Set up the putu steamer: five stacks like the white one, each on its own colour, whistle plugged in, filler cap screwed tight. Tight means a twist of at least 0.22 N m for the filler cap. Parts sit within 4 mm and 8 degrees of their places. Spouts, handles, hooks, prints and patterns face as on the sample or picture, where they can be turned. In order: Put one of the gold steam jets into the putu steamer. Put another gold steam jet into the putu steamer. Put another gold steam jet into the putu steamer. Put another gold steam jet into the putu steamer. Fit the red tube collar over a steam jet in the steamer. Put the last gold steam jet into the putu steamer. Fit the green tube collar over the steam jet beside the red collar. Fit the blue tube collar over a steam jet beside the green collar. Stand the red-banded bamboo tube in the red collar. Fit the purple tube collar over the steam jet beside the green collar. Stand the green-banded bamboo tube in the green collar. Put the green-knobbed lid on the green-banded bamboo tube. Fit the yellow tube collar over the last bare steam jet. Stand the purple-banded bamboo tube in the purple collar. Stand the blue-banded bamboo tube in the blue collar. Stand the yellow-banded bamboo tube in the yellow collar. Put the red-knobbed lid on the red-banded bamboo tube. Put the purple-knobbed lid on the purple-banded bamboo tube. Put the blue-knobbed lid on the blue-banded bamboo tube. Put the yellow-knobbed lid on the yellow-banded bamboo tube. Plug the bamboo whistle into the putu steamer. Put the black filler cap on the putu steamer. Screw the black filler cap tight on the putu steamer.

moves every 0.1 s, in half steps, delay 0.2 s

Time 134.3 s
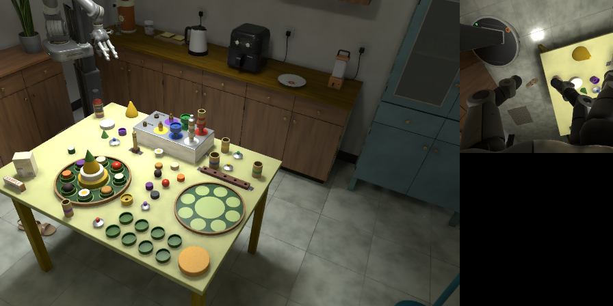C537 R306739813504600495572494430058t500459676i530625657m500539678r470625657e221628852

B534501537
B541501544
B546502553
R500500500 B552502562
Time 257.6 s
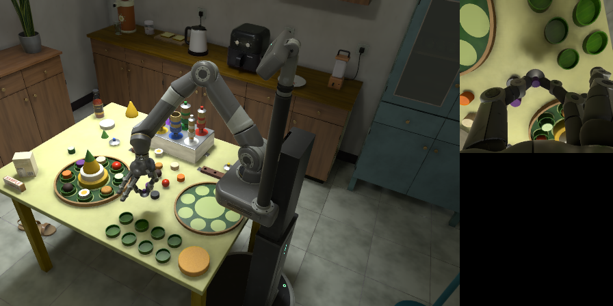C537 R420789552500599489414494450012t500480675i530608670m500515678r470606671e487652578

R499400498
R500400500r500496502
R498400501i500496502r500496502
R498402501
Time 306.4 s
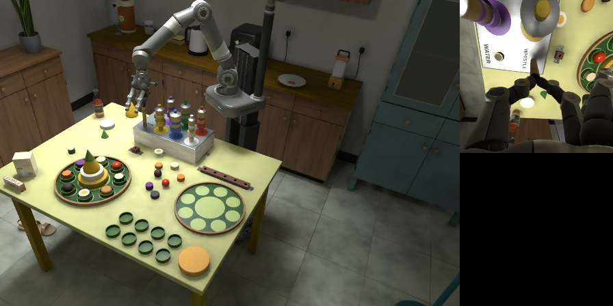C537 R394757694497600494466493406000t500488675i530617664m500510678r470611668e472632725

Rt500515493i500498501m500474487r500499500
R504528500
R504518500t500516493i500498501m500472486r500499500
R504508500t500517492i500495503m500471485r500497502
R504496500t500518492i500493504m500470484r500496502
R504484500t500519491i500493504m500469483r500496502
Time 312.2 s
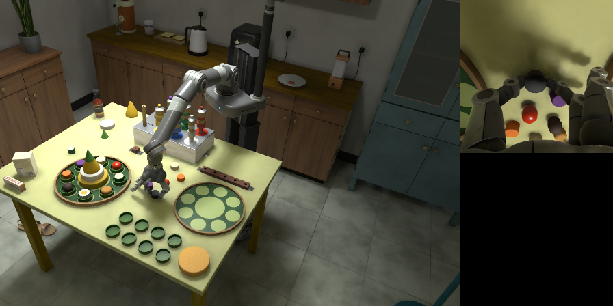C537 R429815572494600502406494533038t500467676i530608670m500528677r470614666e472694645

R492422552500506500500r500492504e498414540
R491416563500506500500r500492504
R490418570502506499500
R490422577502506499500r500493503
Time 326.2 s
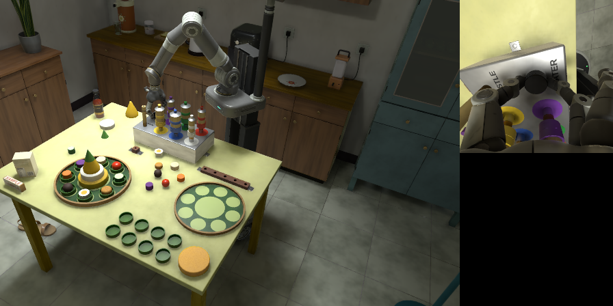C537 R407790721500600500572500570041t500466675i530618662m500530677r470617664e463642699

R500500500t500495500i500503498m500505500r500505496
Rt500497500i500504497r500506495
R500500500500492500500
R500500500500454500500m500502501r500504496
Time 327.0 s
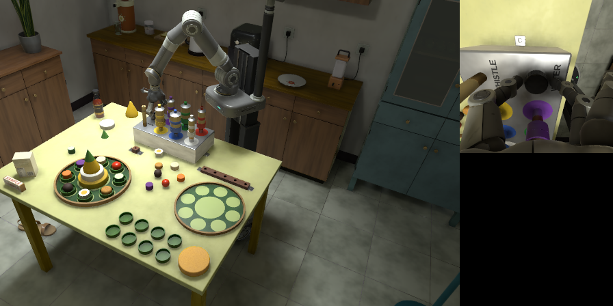C537 R407790721500600500537500593053t500461675i530624658m500537678r470621660e463641702

R500500500500394500500t500503501m500495500r500503497
R500498500500394500500t500504501m500494500
R500498500500402500500m500494500
R500500500500440500500t500501500m500499500
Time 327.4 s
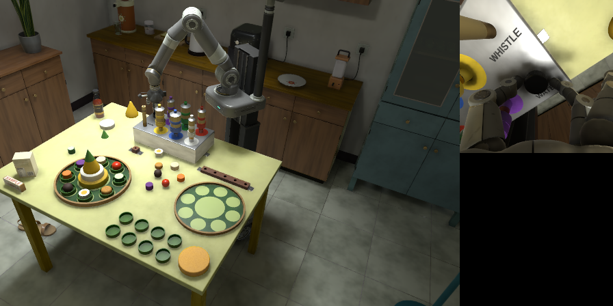C537 R407790721500600500456500590050t500462676i530624657m500535678r470625657e462639711

R500500500500490500500t500505499i500499501m500493498r500498502
R502500499497546499500t500503500i500501500m500498500r500500501
R502500499497588499500t500506499i500498502m500492498r500498502
R502502499500604500500t500509498i500493506m500485496r500495505
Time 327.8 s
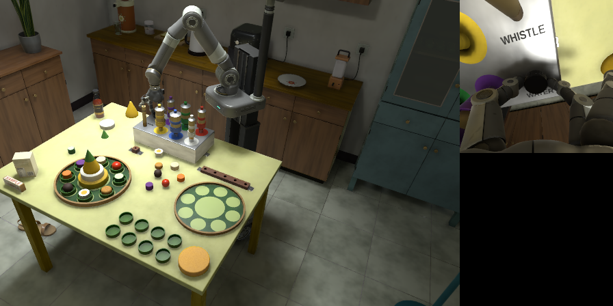C537 R407790721500600500431500573041t500466676i530624657m500530678r470624657e462639715

R500502500502606499500t500509497i500490508m500484495r500491508
R502500499500606500500t500507498i500491507m500488497r500490508e502508466
R500500500500608500500t500504499i500497502m500493498r500495504
R500500500500608500500t500501500i500505496m500497500r500502498
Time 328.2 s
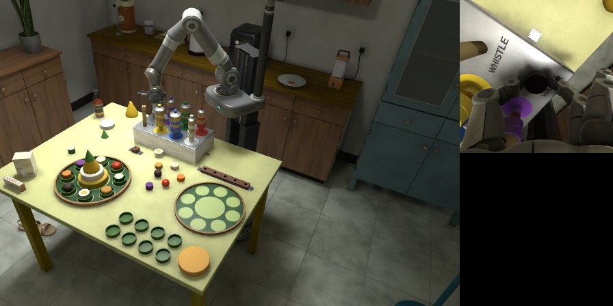C537 R407790721500600500504500600039t500467676i530614666m500529678r470618663e462640708

R500500500500598500500t500499500i500508494m500501500r500506495
R500500500500556500500t500498500m500502500
R500500500502508499500t500497500m500503500
R500500500500456500500t500496500i500504497m500504500
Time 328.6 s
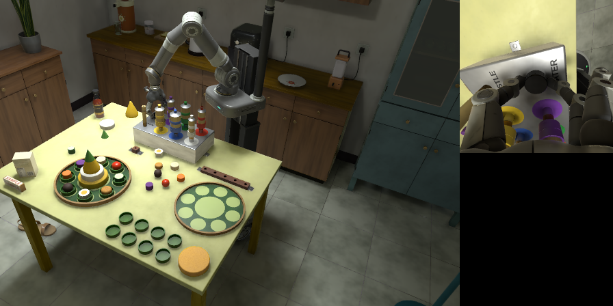C537 R407790721500600499571500570042t500466676i530613667m500531678r470618662e463642700

R500500500500416500500t500495500i500506495m500505500r500503498
R499498503500398500500t500497500i500506495m500504500r500504497
R500500500500392500500i500506495r500503497
R500500500500392500500
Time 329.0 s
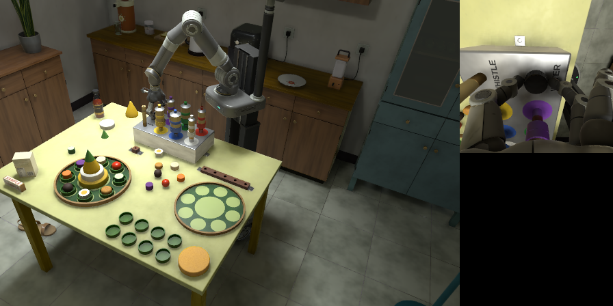C537 R407790721500600500537500593050t500462676i530618663m500535678r470622659e463641702

R500500500500394500500t500504500i500504496m500496500r500502498
R500498500498394501500t500505500i500503497m500495500
R500498500498402501500t500505500m500495500
R500500500500442500500t500501500i500503497m500499500
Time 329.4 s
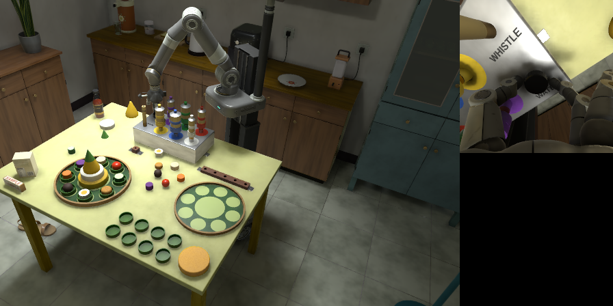C537 R407790721500600500456500590049t500462676i530622659m500535678r470624657e462639711

R500500500500490500500t500505499i500502498m500493498r500498502
R500500500500544500500t500502500i500503497m500498500r500500501
R500500500500588500500t500506499i500502498m500492498r500498502
R502500499500604500500t500511497i500499501m500484495r500495504e501506469
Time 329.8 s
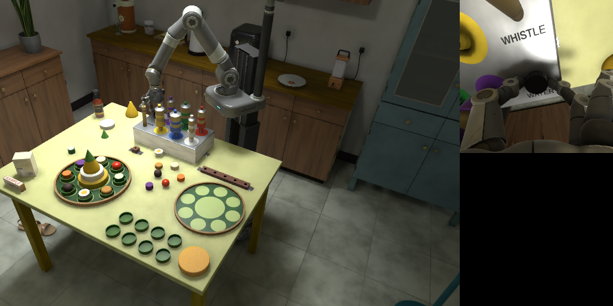C537 R407790721500600500431500572041t500466676i530621661m500530677r470624657e462639716

R502500499500606500500t500514496i500495504m500479493r500491507
R500500500500608500500t500511497i500493505m500483495r500491507
R500500500500608500500t500508498i500495504m500488497r500497502
R502500499500606500500t500503499i500502499m500496499r500505496
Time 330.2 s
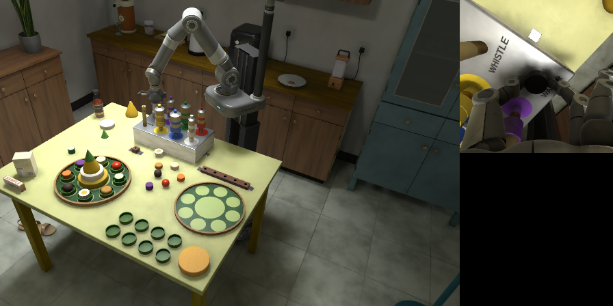C537 R407790721500600500503500600038t500468675i530617664m500529677r470614666e462640709

R500500500500598500500t500499500i500505496m500501500r500509493
R500500500500558500500t500498500m500502500
R500500500500508500500t500497500m500503500
R501500502500454500500t500496500m500504500
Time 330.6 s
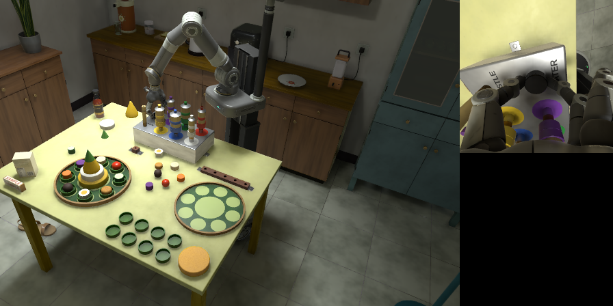C537 R407790721500600500571500570041t500466675i530615665m500531677r470613667e463642699

R501498502500416500500t500495500i500506495m500505500r500507494
R500498500500398500500i500505496r500505496
R500500500500394500500i500505496r500505496
R500500500500392500500i500505496r500505496
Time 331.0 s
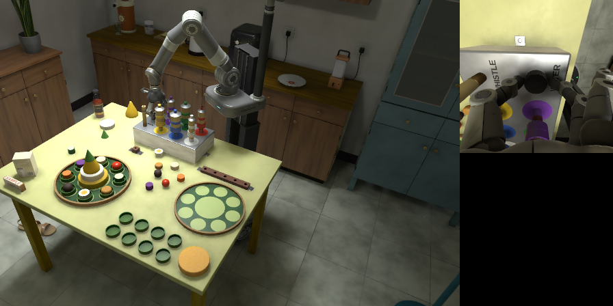C537 R407790721500600500537500593050t500462675i530616664m500535678r470616664e463641702

R500500500500392500500t500504500i500506494m500497500r500507494
R500498500500394500500m500496500r500506495
R498498501500402500500t500504500
R500500500500442500500t500504500i500504496m500496500
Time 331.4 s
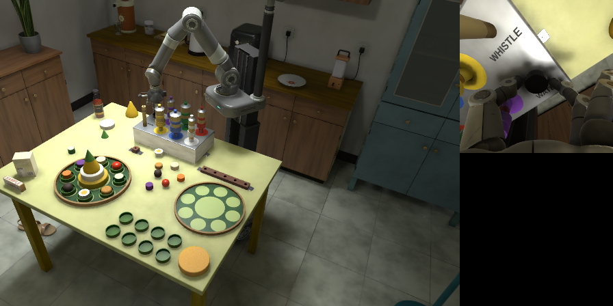C537 R407790721500600500455500590050t500462675i530621660m500535678r470622659e462639711

R500500500500490500500t500502500r500501499
R502500499500544500500t500506499i500502498m500490498r500499501
R500500500500586500500t500502500i500505496m500498500r500501499
R500500500500604500500t500507499i500503498m500490498r500499501e501506473
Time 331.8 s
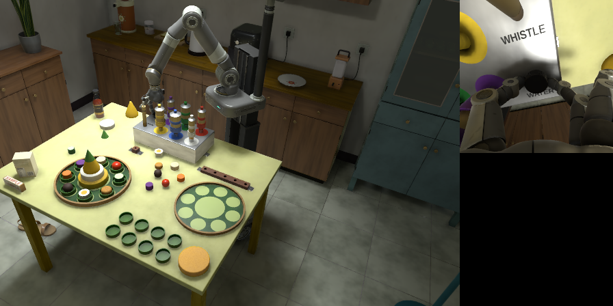C537 R407790721500600500431500573042t500466675i530620662m500531677r470623659e462639715

R500500500500608500500t500512497i500499501m500482495r500495504
R500500500498608501500t500513496i500493505m500480493r500492507
R500500500500608500500t500509497i500494505m500487496r500494505
R500500500500606500500t500503499i500501499m500496499r500502499
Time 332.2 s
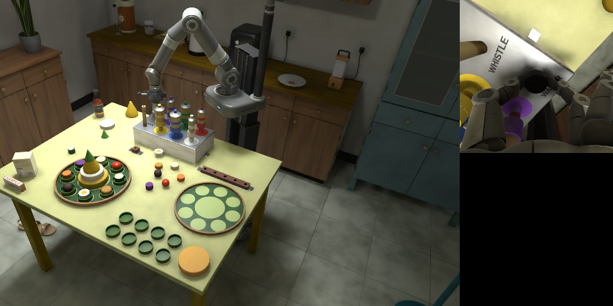C537 R407790721500600500504500600039t500467676i530620661m500529677r470619662e462640709

R500500500500598500500t500499500i500506496m500502500r500506495
R500500500500558500500t500498500m500503500
R500500500500508500500t500496500m500504500
R501500502500454500500t500495500m500504500
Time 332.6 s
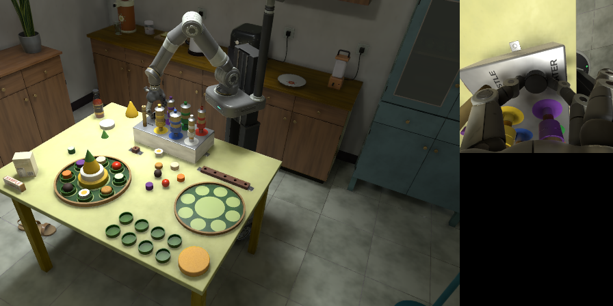C537 R407790721500600500571500570042t500466675i530618662m500531677r470619662e463642700

R501500502500416500500i500503498m500504500r500503497
R500500500500398500500i500503498r500504497
R499498498500392500500i500503498
R500498500500392500500m500501501
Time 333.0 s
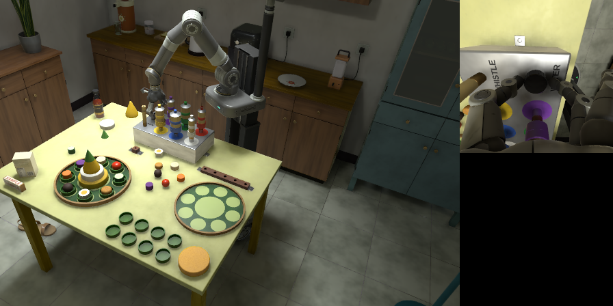C537 R407790721500600500537500593050t500462675i530623659m500535677r470620661e463641703

R498500501500394500500t500504501i500501499m500497501r500502498
R500500500500394500500m500496500
R500500500500402500500t500505500m500495500
R500498500500442500500t500502500
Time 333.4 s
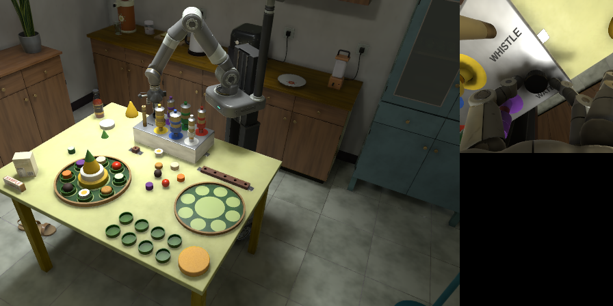C537 R407790721500600500456500590049t500463676i530624657m500535678r470624658e462639712

R500498500500490500500t500506498i500497502m500490498r500497503
R502500499498544501500t500503499i500499500m500496499r500500501
R502502499498588501500t500508498i500495504m500489497r500495504
R500500500499604498500t500511497i500493506m500484495r500493506
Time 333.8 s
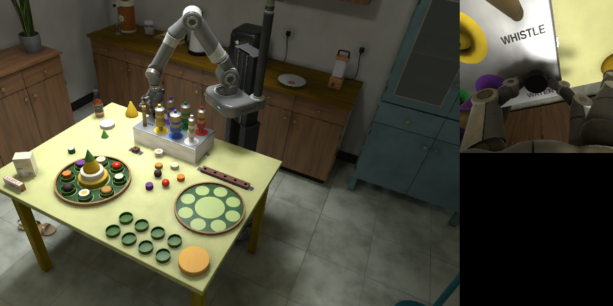C537 R407790721500600500431500572041t500466676i530623659m500530678r470624658e462638716

R500500500499608498500i500492506r500491507
R502500499500608500500t500510498i500492506m500485496r500493505
R502500499500606500500t500507499m500490498r500496503
R500500500502606499500t500502499i500502499m500496499r500502499
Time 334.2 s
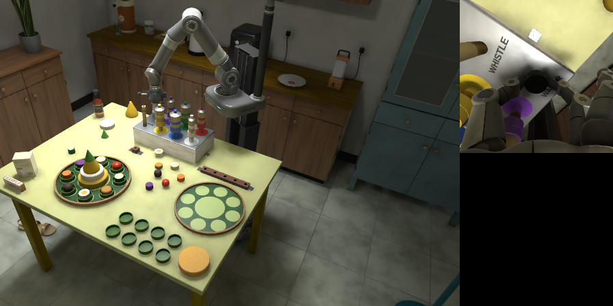C537 R407790721500600499504501600038t500467675i530615664m500529677r470614666e462640709

R500500500502600499500t500499500i500505496m500501500r500504497e504510461
R500500500500560500500t500498500m500502500
R500500500500518500500t500497500m500503500
Rt500496500m500504500r500503498
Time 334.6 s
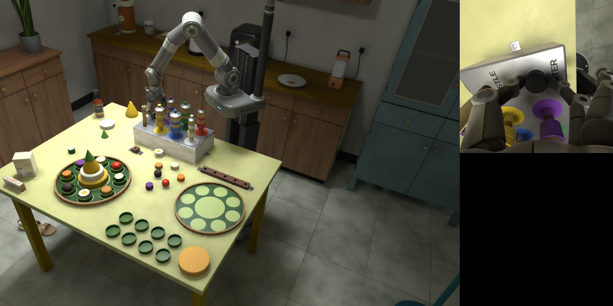C537 R407790721500600500572500570041t500466675i530616664m500531678r470614666e463642699

R500500500t500496500
Ri500503498m500503500r500506495
R500500500500492500500i500505497m500502500r500507494
R500500500500454500500i500505496m500502500r500507494
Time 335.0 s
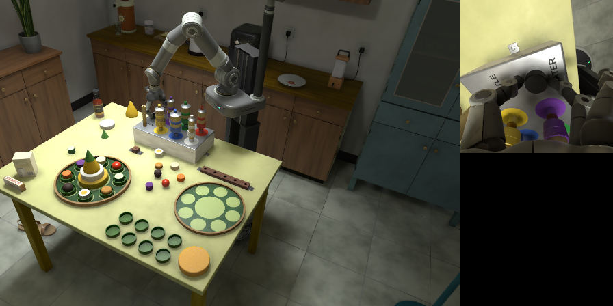C537 R407790721500600500574500568049t500462676i530618662m500535678r470616665e463643699

R500500500500414500500i500503497r500505495
R501498502500396500500i500502498r500503497
R501498502500392500500r500502498
R500500500498394501500
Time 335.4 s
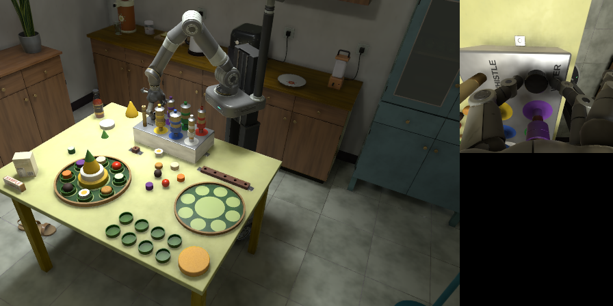C537 R407790721500600500537500593052t500461676i530623658m500536678r470622659e463641703

R500500500498394501500t500504500m500496500r500501499
R500498500500394500500
R500500500500402500500t500504500m500496500
R499500498500440500500t500500501m500499500
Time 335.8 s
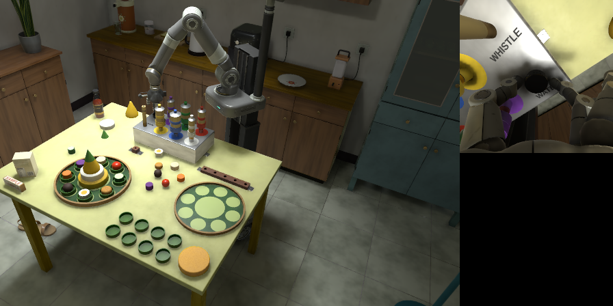C537 R407790721500600500456500590049t500463676i530624657m500535678r470624657e462639712

R500500500500490500500t500504499i500498502m500494499r500498502
R500500500500546500500t500503500i500501500m500497500r500501500
R500500500499588498500t500505499i500499501m500493499r500499501
R500500500499604498500t500510498i500494505m500485496r500493506
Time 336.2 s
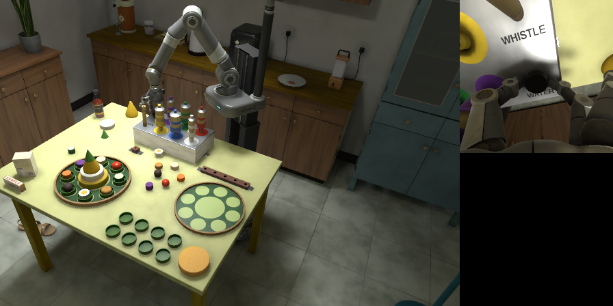C537 R407790721500600500431500573042t500466676i530624658m500531677r470624658e462638716

R500500500500606500500t500515496i500491507m500478493
R502500499501606502500t500513496i500492506m500481494r500492506
R502500499500608500500t500510497i500498502m500486496
R500500500500608500500t500503499i500505497m500495499r500501499
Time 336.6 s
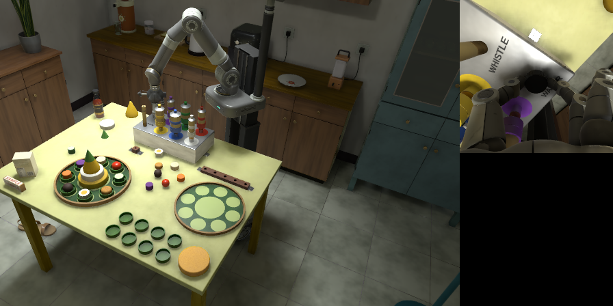C537 R407790721500600500503500600038t500468676i530614666m500529677r470618662e462640709

R500500500500598500500t500499500i500508494m500501500r500505496e503510463
R500500500500556500500t500497500m500502500
R500500500500508500500t500496500m500503500
R500500500500456500500t500495500m500504500
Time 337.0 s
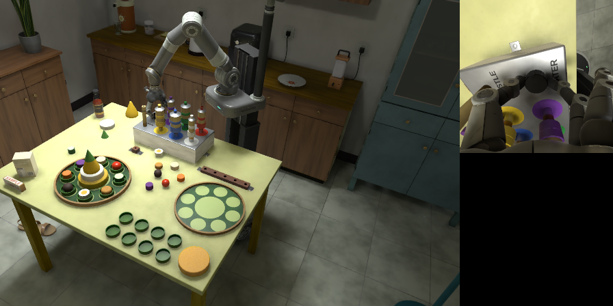C537 R407790721500600500571500570041t500466676i530616665m500531678r470618662e463642700

R500500500500416500500i500504497m500505500r500503498
R501498502500398500500i500506495r500504497
R501498502500392500500i500505495
R500500500500392500500i500504497r500502498
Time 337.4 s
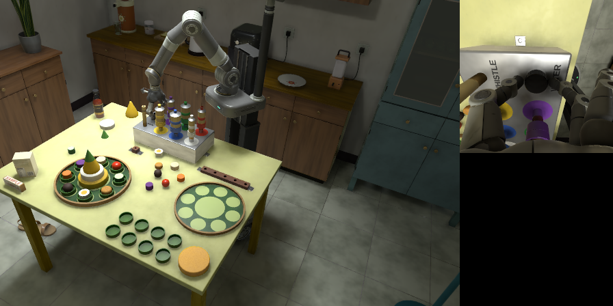C537 R407790721500600500537500593050t500462676i530620662m500535678r470622659e463641703

R500500500500394500500t500504500i500503497m500496500
R500498500500394500500
R500498500500402500500t500504500m500496500
R500500500500442500500t500500501m500500501
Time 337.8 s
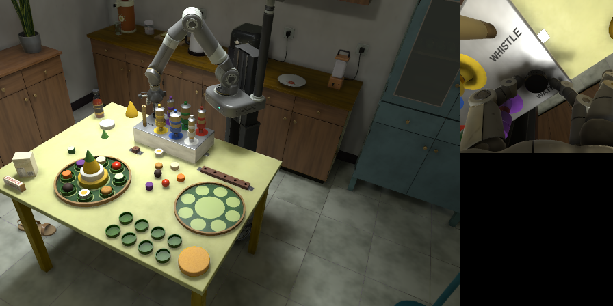C537 R407790721500600500456500590049t500463676i530623658m500535678r470624657e462639711

R500500500500490500500t500504499i500498501m500494499r500498502
R500500500500544500500t500503500i500501500m500497500r500501500
R500500500500586500500t500505499i500499501m500492498r500499501
R500500500500604500500t500510498i500496504m500485496r500494505
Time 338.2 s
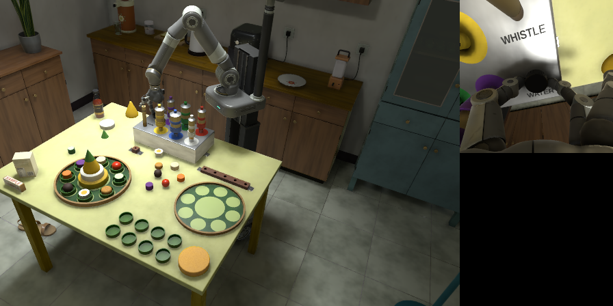C537 R407790721500600500431500572042t500466676i530623658m500531678r470624658e462639716

R500500500500608500500t500515496i500493506m500478493r500491507
R500500500500608500500t500513496i500492506m500481494r500492506e503506468
R500500500500600500500t500512497i500492506m500483495r500495504
R500500500500560500500t500510498i500492506m500486497r500498501
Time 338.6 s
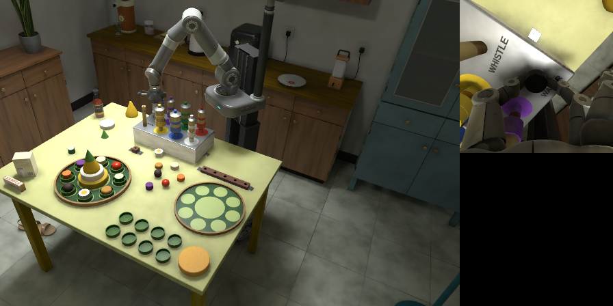C537 R407790721500600500504500600038t500467675i530619662m500529677r470614666e462640708

R500500500500520500500t500509498i500492505m500488497r500499500
Rt500507498i500492505m500489497
Rt500506499i500492505m500491498
Rt500508498i500492505m500489497r500506496
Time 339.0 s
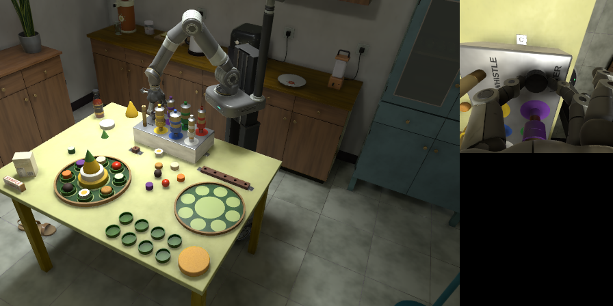C537 R407790721500600500541500591039t500467676i530609669m500530678r470605672e463641704

Rt500517495i500496502m500476492r500509494
Rt500527490i500497501m500462483
Rt500529489i500497501m500459481r500505497
R500500500500504500500i500496502m500459481r500502498
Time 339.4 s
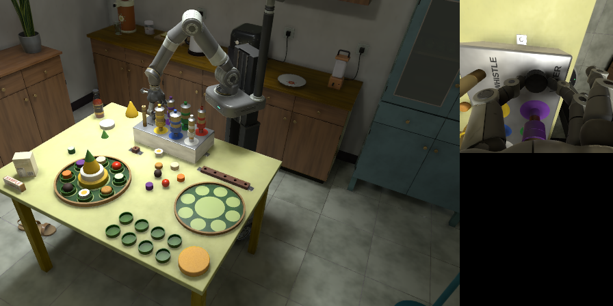C537 R407790721500600500540500592038t500468676i530601673m500529677r470606672e463641704

R500500500500522500500i500496502r500501499
R500500500500540500500i500496502
R500498500500548500500r500495503
R500498500500546500500
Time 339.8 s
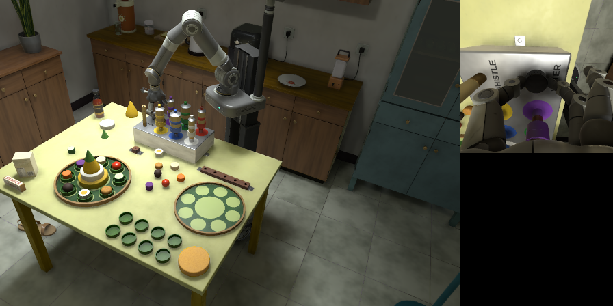C537 R407790721500600500546500589037t500468675i530598675m500529677r470608670e463641703

R501500502500528500500
R499500503501512502500r500497502
hold
hold
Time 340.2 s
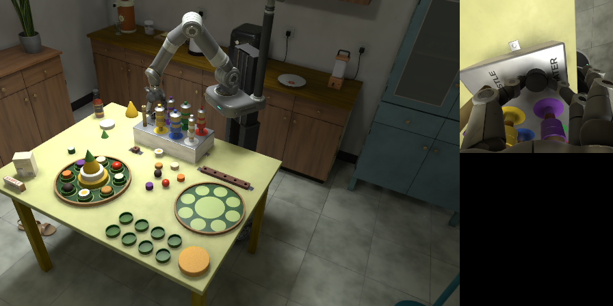C537 R408790720500600500570500572037t500468675i530595676m500529677r470603673e463642699

R498500505500516500500
R498498505500528500500r500501499
R496498506500522500500
R496500506
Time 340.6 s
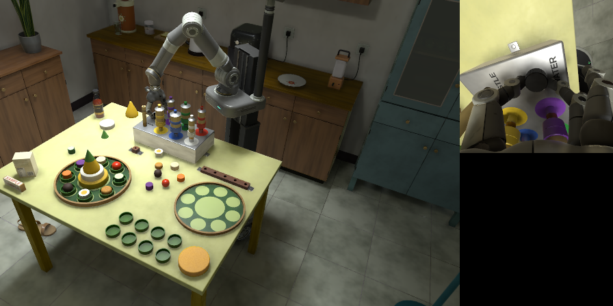C537 R408790720500600500575500567037t500468675i530595676m500528677r470602674e463642698

Rr500498501
hold
Rt500522493m500468488
Rt500507498m500489497r500501500
Rt500499500m500501500r500502499
Rt500498500m500502500
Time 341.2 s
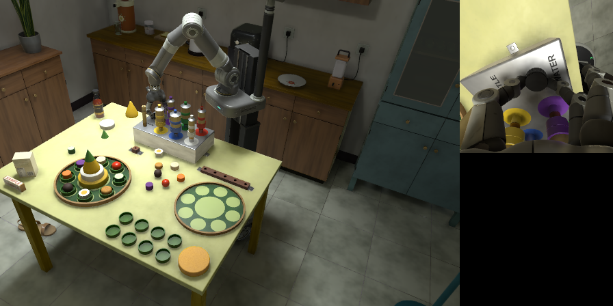C537 R408790720501600500578500563037t500468675i530595676m500528677r470601674e463643697

R498500505t500497500m500503500
Rt500496500m500503500
Rt500492500i500514492m500508500r500511493
Ri500517491r500513491
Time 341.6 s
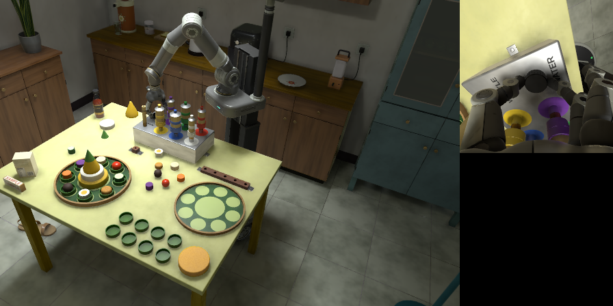C537 R407790721500600500579500561043t500465675i530595676m500532677r470603673e463643697

Rt500495500i500517490r500513491
Ri500515490r500511491
Ri500512490r500509492
Ri500509493r500507494
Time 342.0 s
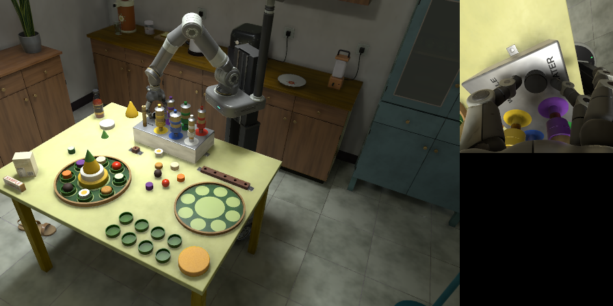C537 R407790721500600500579500561057t500459675i530613666m500539678r470616664e463643697

R500496500
R500484500i500503498
R500470500
R502448499
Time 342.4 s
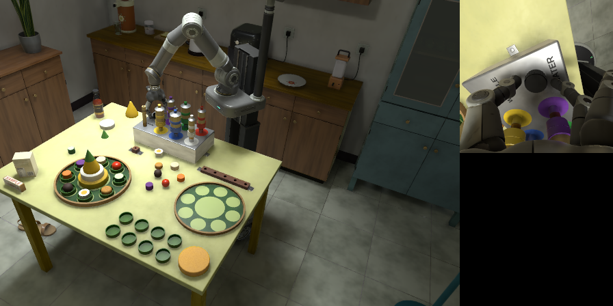C537 R407790721500600500579500561058t500458675i530624657m500539678r470624657e463643697

R500426500
R500408500500502500500
R500400500
R500402500
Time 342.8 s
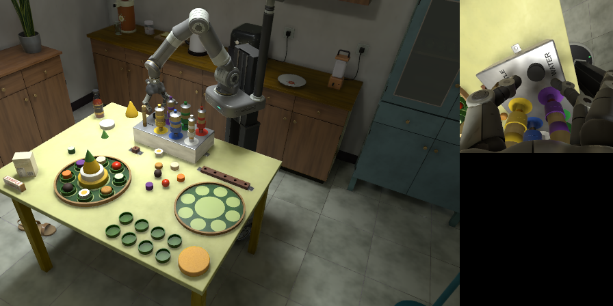C537 R407776721500600500579500561058t500458675i530624657m500539678r470624657e472637699

R498412501
R498432501
R500454500
R499478498
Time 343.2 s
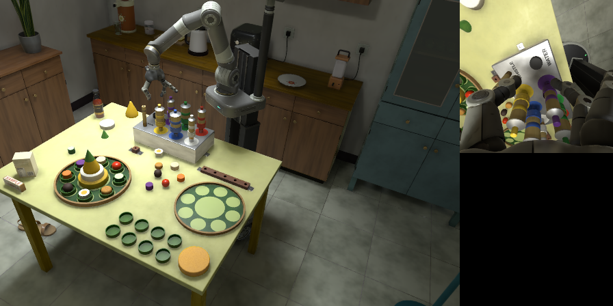C537 R407756721499600500580501560058t500458675i530625657m500539678r470624657e486630707

hold
R498500501
hold
hold
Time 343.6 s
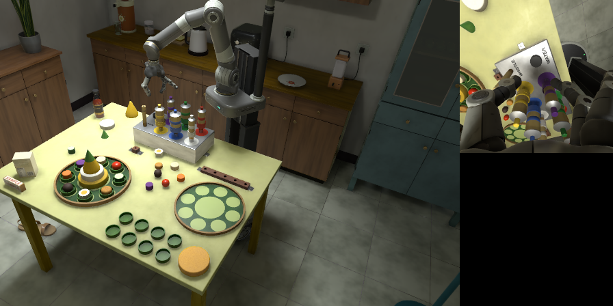C537 R407751721500600500580500561058t500458675i530625657m500539678r470624657e489628709

hold
hold
hold
hold
